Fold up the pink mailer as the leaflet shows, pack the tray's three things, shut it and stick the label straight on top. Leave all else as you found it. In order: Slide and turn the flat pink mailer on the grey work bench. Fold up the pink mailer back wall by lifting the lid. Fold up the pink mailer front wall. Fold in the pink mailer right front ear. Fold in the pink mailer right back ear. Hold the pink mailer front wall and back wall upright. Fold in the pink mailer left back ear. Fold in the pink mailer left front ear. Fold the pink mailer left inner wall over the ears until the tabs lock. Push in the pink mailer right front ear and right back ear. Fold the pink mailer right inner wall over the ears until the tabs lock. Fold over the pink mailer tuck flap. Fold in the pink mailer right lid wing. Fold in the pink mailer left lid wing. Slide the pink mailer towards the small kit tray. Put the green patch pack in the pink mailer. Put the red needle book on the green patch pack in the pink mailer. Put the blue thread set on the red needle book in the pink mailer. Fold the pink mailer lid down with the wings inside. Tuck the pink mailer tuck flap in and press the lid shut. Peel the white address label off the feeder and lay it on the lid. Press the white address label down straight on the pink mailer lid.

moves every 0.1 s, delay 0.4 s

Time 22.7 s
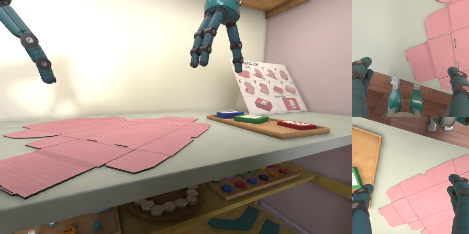C508 R524485343500600501426501433126t500425646i512574647m488574647e594449326 L436493304500600500575500567126t500575645i512426647m488426647e397446241 E458508

hold
R500497500 L500497500
R500490500e500495501 L500490500e500499501
R500482499e499489501 L501481499e501495502
R500477500501500501500e499485501 L501476500501500501500e502491502
R500478500e500483500 L500478500e503488501
R500479500e499480499 L500480500e503485500
R500482499e500480499 L500482500e503486499
R500482499e500479499 L500482500e503485499
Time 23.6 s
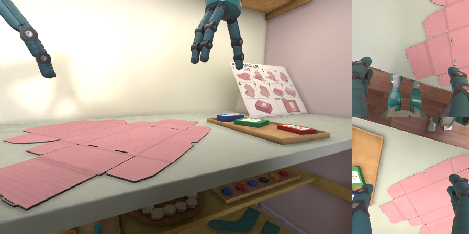C508 R524483342500600501426501433126t500425646i512574647m488574647e594451326 L436491303500600501575500567126t500575645i512426647m488426647e397448241 E458508

R499482500e500477498 L499482500e503485499
R499487501499500500500e501477497 L499487500499500499500e503488499
Re501484498 L500496500e502495500
L500502501
hold
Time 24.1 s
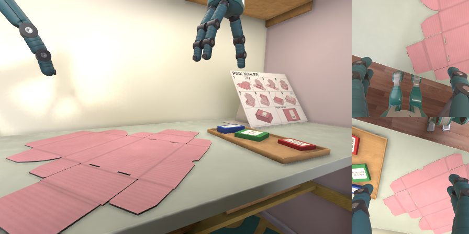C508 R525482341499600502426501433126t500425646i512574647m488574647e594451325 L437490302499600501575500567126t500575645i512426647m488426647e400452240 E458508

R500500500
R500499500500500500500
E500501
E506514
E515537
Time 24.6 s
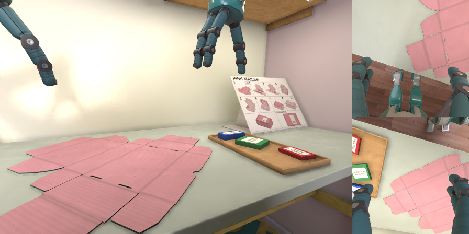C508 R526485341500600501426500433126t500425646i512574647m488574647e595450323 L438494302500600500575500567126t500575645i512426647m488426647e401454239 E458508

E525559
E526564
E519547
hold
hold
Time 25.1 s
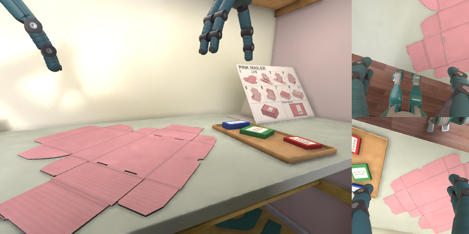C516 R532482339500600501423500437126t500425646i512574647m488574647e600446318 L442491305500600500578500563126t500575645i512426647m488426647e402451244 E461516

hold
hold
hold
hold
hold
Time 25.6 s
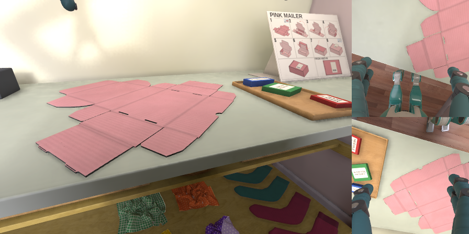C525 R539478337500600501419500442126t500425646i512574647m488574647e606442311 L447487309500600500582500557126t500575645i512426647m488426647e403447251 E465525

R500500501
R499501504501502501500
R498503508503504502500
R497504513505506503500
R496505518506509504500
R496505523507511506500
R495506527509512507500e503510502
R495507531511513508500e503511502
R494505536512514509500e503511502
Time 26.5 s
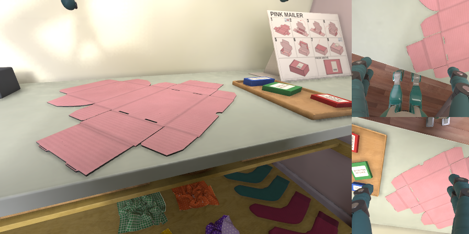C525 R538479341497600505415500447126t500425646i512574647m488574647e606443311 L447487309500600500582500557126t500575645i512426647m488426647e403447251 E465525

R494506540513516511500e503512502
R493504543515516512500e503513502
R494503545515516513500e502515503
R493502546516515515500e501518504
R492500547517514516500e500519505
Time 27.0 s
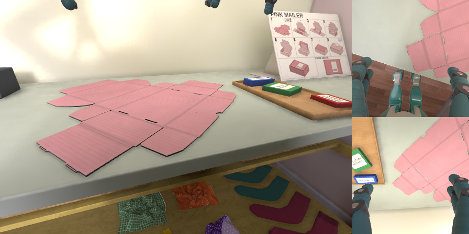C525 R535483357487596524405495468126t500425646i512574647m488574647e608447312 L447487309500600500582500557126t500575645i512426647m488426647e403447251 E465525

R490498546518512517500e500521505
R486496543518510518500e498520506
R483496540518507518500e495521508
R478493535519504519500e495521508
R472492528518500519500e493520508 Le500499499
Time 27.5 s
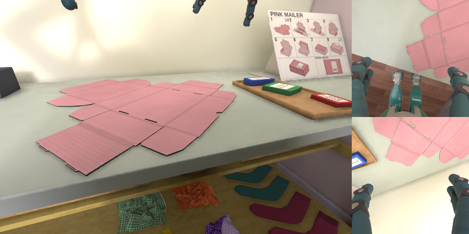C525 R531483383475579555404474492126t500425646i512574647m488574647e608455314 L447487309500600500582500557126t500575645i512426647m488426647e403447251 E465525

R467488521518496518500e490518509
R463482515518492518500e491516508
R462475508518489518500e489512509
R463470501517487516500e490508508
R464465494516484514500e491503507
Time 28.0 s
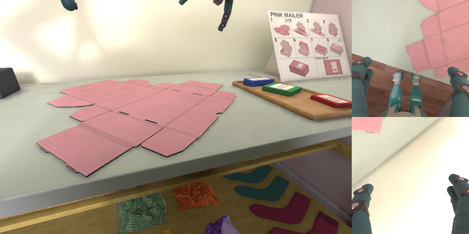C525 R519480404459545579417445489126t500425646i512574647m488574647e605466318 L447487309500600500582500557126t500575645i512426647m488426647e403447251 E465525

R465467486515481510500e490503507
R466474481513480506500e490501507
R467481476511479503500e490499507
R469492473509478499500
R472501472506478494500e491497506
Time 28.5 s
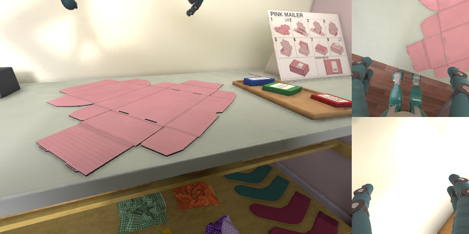C525 R498464407434503575444432453126t500425646i512574647m488574647e600470323 L447487309500600500582500557126t500575645i512426647m488426647e403447251 E465525

R476510473504479490500e491495506
R481520476502481486500e492496505
R485526479500484483500e490496506
R491531484499488480500e490495506
R497535489498491479500e493495504
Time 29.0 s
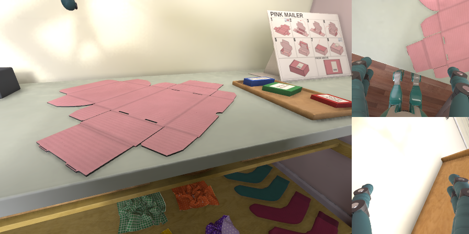C525 R480456392410490542471442424126t500425646i512574647m488574647e594470326 L447487309500600500582500557126t500575645i512426647m488426647e403447251 E465525

R503537494497494478500e493495504
R508536500496497477500e491495505
R512534504496500477500e492495504
R516531507497502478500e492495504
R519528510498504479500e494495503
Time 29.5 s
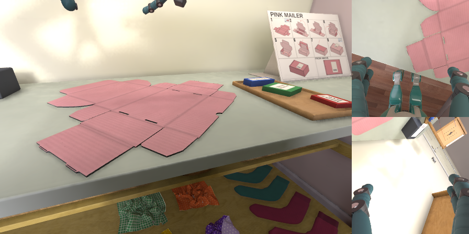C525 R473472382404522516475450417126t500425646i512574647m488574647e590468329 L447487309500600500582500557126t500575645i512426647m488426647e403447251 E465525

R521525511498506481500e496495502
R521520512499507482500e494495503
R521515512499508484500e495495502
R520513511500508486500e497497501
R518510511500507488500
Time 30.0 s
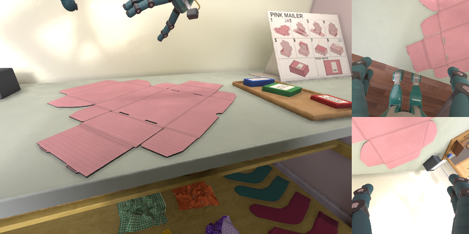C525 R481491384422560514455460420126t500425646i512574647m488574647e586465331 L447487309500600500582500557126t500575645i512426647m488426647e403447251 E465525

R515507510500506490500
R513505507500506492500
R510504505500505495500
R507502504500503497500
R503501502501501498500
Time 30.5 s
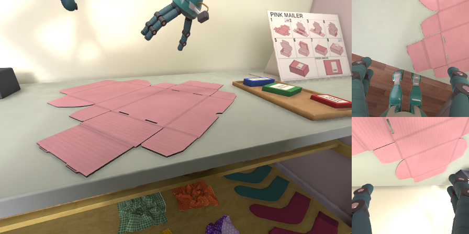C525 R493501391445580523434475429126t500425646i512574647m488574647e583463332 L447487309500600500582500557126t500575645i512426647m488426647e403447251 E465525

hold
hold
hold
L501504501500492498500t500492500i500508500m500508500e499498499
L503508503499485497500t500488500i500512500m500512500e499497498
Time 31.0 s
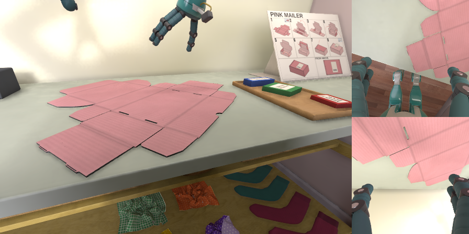C525 R498503394454585527427482434126t500425646i512574647m488574647e583462332 L447487309500600500582500557126t500575645i512426647m488426647e403447251 E465525

L503509503499483497500t500489500i500511500m500511500e500499500
L503509503499482496500t500497501i500501501m500501501e498503499
L503509503499482496500t500488502i500509502m500509502
L503510503499482496500t500500499i500503500m500503500
L503511503499482496500t500500499i500502499m500502499
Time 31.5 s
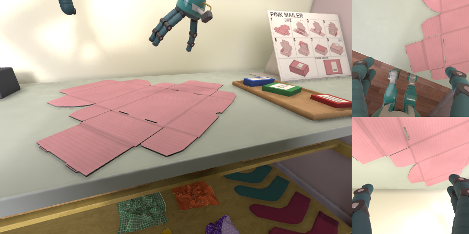C525 R498502394454585528427482434126t500425646i512574647m488574647e583462332 L448489310503600500575498566118t500568646i512433647m488433647e403446251 E465525

L503509504499483496500t500503499i500497499m500497499
L503509503499483497500t500486501i500509501m500509501
L503509503500483497500t500499499i500500499m500500499
L503509503500482496500t500491501i500507501m500507501
L503510503499482496500t500507499i500496499m500496499
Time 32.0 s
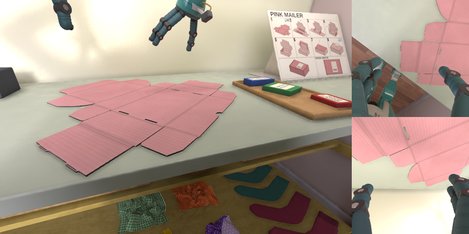C525 R498502394454585528427482434126t500425646i512574647m488574647e583462332 L450494311510599500548495588103t500561646i512441648m488441648e402449250 E465525

L503510503499483496500
L503509503499483496500i500496499m500496499
L503509503499483497500e498510500
L503509503499482497500
L503509503500482496500
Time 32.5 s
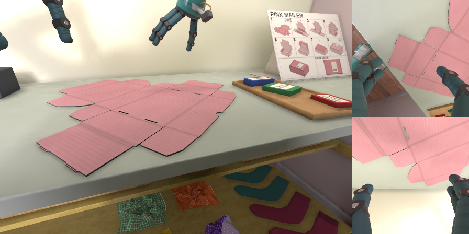C525 R498502394454585528427482434126t500425646i512574647m488574647e583462332 L452500313517598503512495599096t500557647i512443648m488443648e400453250 E465525

L503510503500483496500
L503510503499483496500
L503509503499482496500
L503509503499482497500
L503509502499483497500
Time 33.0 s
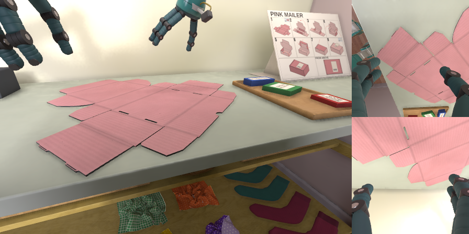C525 R498502394454585527427482434126t500425646i512574647m488574647e583462332 L453504315522597508481496598103t500561646i512440647m488440647e399456249 E465525

L504509502499483496500
L503510503499483496500
L503510503499483496500
R499503501t500504500i500496500m500496500 L504510503500482497500
R493519505t500512500i500488500m500488500 L504509503500482497500
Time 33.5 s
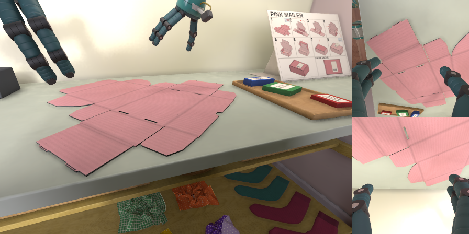C525 R498502394454585528427482434126t500425646i512574647m488574647e583462332 L455509317525596514450500586104t500561646i512440647m488440647e397460248 E465525

R487535508 L504509503499483496500
R486538509499500500500t500507500i500499500m500499500 L503510503499483496500
R489531508t500507502i500496501m500496501 L503510503499482496500
R492521505t500498500i500497500m500497500 L503509503499482496500
R495513502t500500499i500497499m500497499 L504509502499483496500
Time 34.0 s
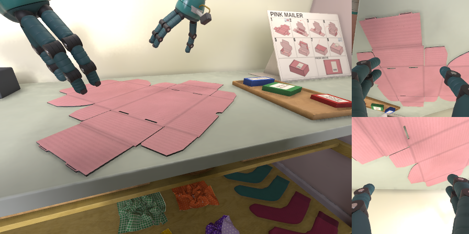C525 R497506395454585527427482434122t500430646i512569647m488569647e581464333 L457514319525594522424506564104t500561646i512440647m488440647e396463247 E465525

R497509502t500500498i500498499m500498499 L504509502500483497500
R497508502t500511501i500493501m500493501 L504509503500482497500
R497508502t500502500i500499500m500499500 L503509503499482496500e502502502
R497508502t500508501i500492501m500492501 L503509503499484496500
R498505501t500496499i500503499m500503499 L502505502500490498500
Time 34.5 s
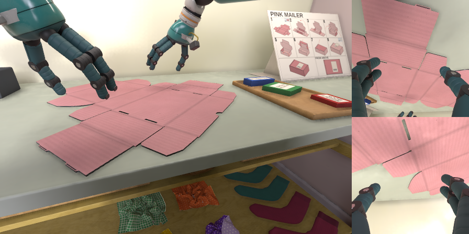C525 R491520399454585527427481434106t500437646i512561647m488561647e575472335 L459520320524593528408514535104t500561646i512440647m488440647e396466247 E465525

hold
R500500500
hold
R500502500 L500501500
R500508502 L500508500
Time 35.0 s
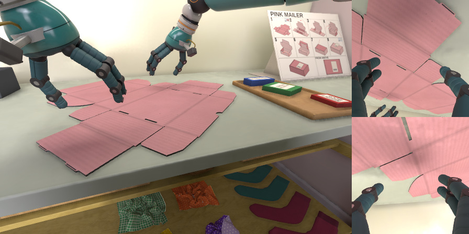C525 R490524400454585527427481434097t500443646i512557647m488557647e573474335 L461524322521592534402520507104t500561646i512440647m488440647e397467248 E465525

R500515504 L500516501
R500518504 L500519501
R500517504 L500518500
R500510503 L500511500
R500503501
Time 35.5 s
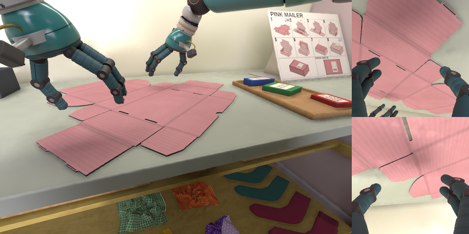C525 R490526400454585527427482434103t500439646i512560647m488560647e573475336 L461525322521592534402519507104t500561646i512440647m488440647e397468248 E465525

hold
Rt500499500
R501502499
R503501493 L505500500
R505500486499501500500t500499500 L509499500
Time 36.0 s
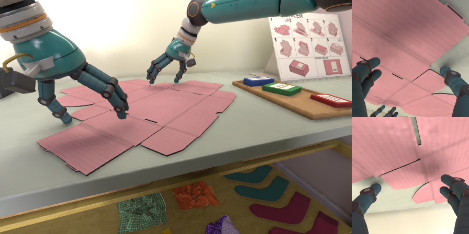C525 R490532402454585527427482434103t500440645i512560647m488560647e571478336 L461532322520592534402519507104t500561646i512440647m488440647e398472248 E465525

R506499481497502499500 L505499498500498499500
R506499479496503498500 L496499495500497500500
R505499478496503497500 L490500493500497500500
R505499478495503497500 L488500492500497500500
R505499478495503498500 L488500492500497500500
R506500478495503498500t500501500 L488500493500497500500
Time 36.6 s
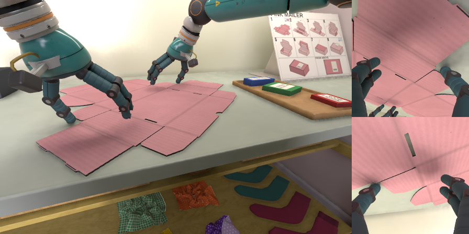C525 R491532396456586527426482435104t500438645i512560647m488560647e575476334 L463532322520592534402519506104t500561646i512440647m488440647e398472249 E465525

R505500477495503497500 L489500493500497500500
R505500477495503497500 L489500493500497500500e493495492
R505500477496503498500 L489500493499497500500
R505500476495503498500 L490500494500496500500
R505499476495503497500 L491501494500496500500
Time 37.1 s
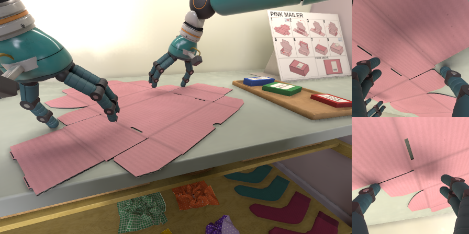C525 R495531384461590522421481441104t500438645i512560647m488560647e581472333 L457532318518592535402519500104t500561646i512440647m488440647e394472244 E465525

R504499476495503497500 L490500494500497500500
R504500476495503498500 L490500494500497500500
R504500476495503498500 L491500494500497500500
R504499475495503498500 L492500494500497500500
R504499474495504498500 L492500494500497500500
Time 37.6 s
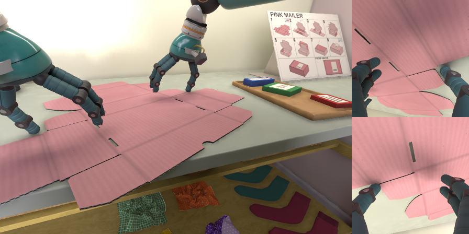C525 R498532371467593517417480448104t500439645i512560647m488560647e585470331 L451532314516592536402519493104t500561646i512440647m488440647e390471239 E465525

R504500475495504498500 L492500494500497500500
R504500475495503498500e504493498 L493500494500497500500
R503500475495502498500 L493500494500497500500
R503499476496503498500 L493500495500497500500
R502500476496503498500 L494500495499497500500
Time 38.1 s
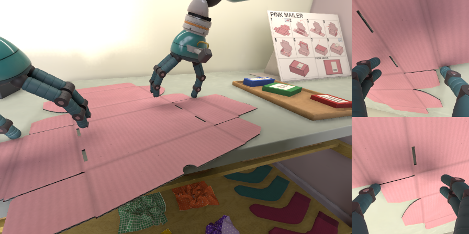C525 R500531357472595510413479455104t500439645i512560647m488560647e588467330 L446532311514592537403519488104t500561646i512440647m488440647e387471235 E465525

R502500477495503498500 L495500495499497500500
R502500477495503498500 L495500495500497500500
R502500477496502499500 L495500495500497500500
R503500476496502499500 L495500495500497500500
R503500478496503499500 L496500495500497500500
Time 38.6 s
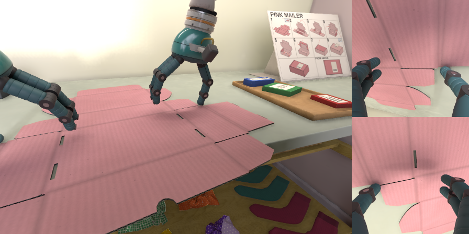C525 R502531343476597504410479462104t500439645i512560647m488560647e589465329 L442532308512592537404519482104t500561646i512440647m488440647e385470231 E465525

R501500487497502499500
hold
R500500500
hold
L500500500
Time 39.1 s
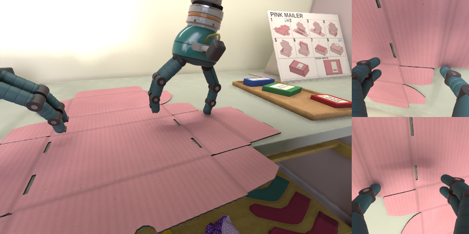C525 R504532330479598497407479469104t500439645i512560647m488560647e590465329 L439532305509592538405519477104t500561646i512440647m488440647e383470228 E465525

R501500496
R503500492
R503500490
R503500490
R503501490
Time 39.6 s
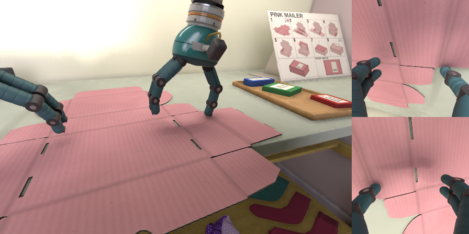C525 R504532329479598496407479469104t500439645i512560647m488560647e590465329 L439532305509592538405519476104t500561646i512440647m488440647e383470228 E465525

R503501490
R503501490 L500501498
R503501491 L501501497
R502501494
R501499498 L500499499
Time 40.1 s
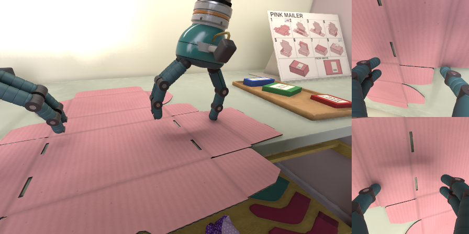C525 R506532323479598497407479469104t500439645i512560647m488560647e591464328 L439532305509592538405519476104t500561646i512440647m488440647e383470228 E465525

R501492502 L498492501e499491500
R501484505 L496484503
R502480505 L496480503
R502481505 L496480503
R501489503 L497488502
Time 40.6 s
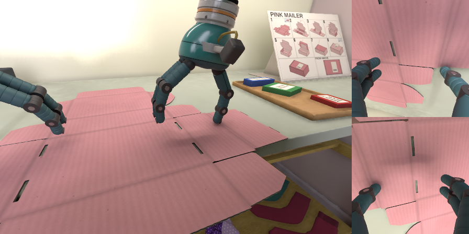C525 R507531320479598496407479469104t500439645i512560647m488560647e592463327 L439532304509592538405519476104t500561646i512440647m488440647e383470228 E465525

R500496502
hold
hold
R495504519500499500500e494504505
R491508536500498500500e491508507
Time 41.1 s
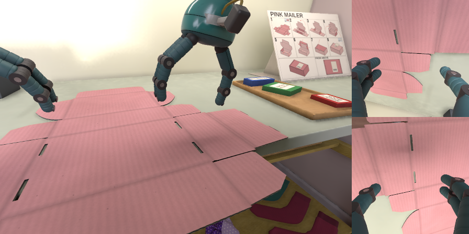C525 R508523322479598496407479469104t500439645i512560647m488560647e594458326 L437523305509592538405519476104t500561646i512440647m488440647e382464227 E465525

R492511537500498500500
R494511529 L500502501
R496511516 L500509502500501500500
R498511507 L499515503
R500511503 L499519504500502500500
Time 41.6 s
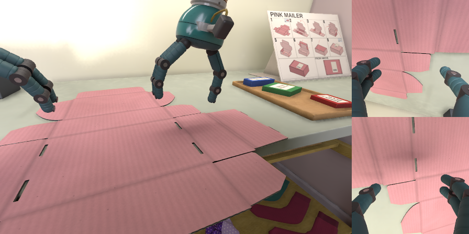C525 R505525332479598496408479468104t500439645i512560647m488560647e592460327 L437524305509592538405519476104t500561646i512440647m488440647e382465227 E465525

R501510500 L499518504
R501506499 L499511503
R500502499500499500500
hold
hold
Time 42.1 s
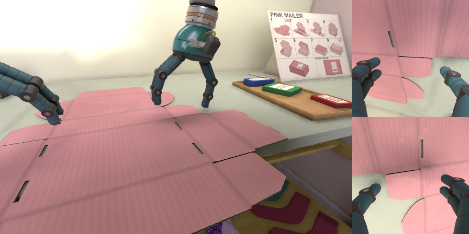C525 R504532339479598496408479467104t500439645i512560647m488560647e589465329 L437531307510592538404519479104t500561646i512440647m488440647e383469228 E465525

R498501494 L506501497
R497502488 L510502494
R499502487500501500500 L508501495
R501502489 L504501497
R503502491500501500500 L502501499500499499500
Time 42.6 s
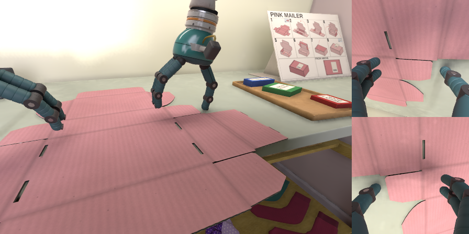C525 R504532339479598496408479466104t500439645i512560647m488560647e589466329 L437532307510592538404519478104t500561646i512440647m488440647e383470228 E465525

R504502491500502500500 L501501500
R504502491 L501501500500499500500
R503502492499502501500 L501501500500498500500t500499500
R502502495
R502501498 L500500501
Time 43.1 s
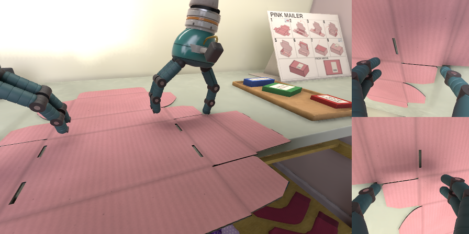C525 R504533333480598497408480467104t500439645i512560647m488560647e589466329 L440533305510592538404519478104t500562646i512440647m488440647e383471229 E465525

R502494501 L498493502
R502486504t500500501 L496484503t500499500
R502480506 L495480504e497486497
R502481505500500500500 L495482503e498487498
R501489503t500500499 L497489502e499492499
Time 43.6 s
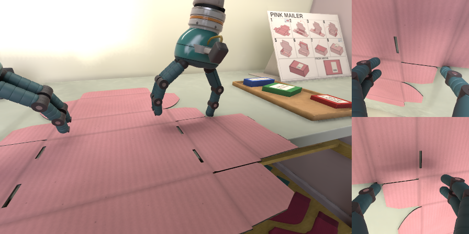C525 R505532330479598497407479469104t500439645i512560647m488560647e591464328 L440532306509592538405519476104t500561645i512440647m488440647e384470230 E465525

Rt500500499
hold
hold
R499500501
R496500501 L498500500 B499499498
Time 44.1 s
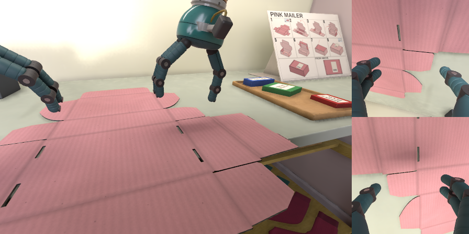C525 R506524332479598497407479469104t500439646i512560647m488560647e592460327 L438524307509592538405519476103t500561645i512440647m488440647e383465229 E465525

R493500501500499500500 L494500500 B497499496
R492500502 L492500499500499500500 B495498495
R489500502500499500500 L490499498500498500500 B494497493
R486500503500498500500 L488499499500498500500 B493497491
R483500504500497500500 L485500499500498500500 B492497490
R480500504500497500500 L482501498500497500500 B491496489
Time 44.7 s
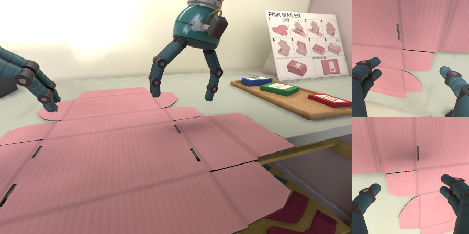C525 R504524333479598496407479468104t500439645i512560647m488560647e590462329 L437524307509592538405519476103t500561645i512440647m488440647e382465228 E465525

R478500504500498500500 L481500497500497500500 B490495487
R477500504500497500500e477507509 L480500497500497500500 B489495485
R475500504500497500500 L478500497500497500500 B488494485
R473500504501497500500 L476500496500497500500 B487494484
R472500503501497500500 L476500496500497500500 B486494483
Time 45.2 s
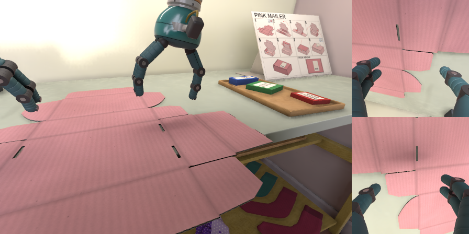C525 R493524335480598495409479464104t500439645i512560647m488560647e580468334 L427524306507592539406520471103t500561645i512440647m488440647e380465223 E465525

R471500503500496500500 L475500496500496500500 B486494482
R469500503500496501500 L473500495500496500500 B486494482
R469500503500496501500 L473500494500496500500e496495486 B485493482
R469500502500496500500 L473500494500496500500e496494486 B485493481
R470500502501497500500 L475499494500497500500 B485493481
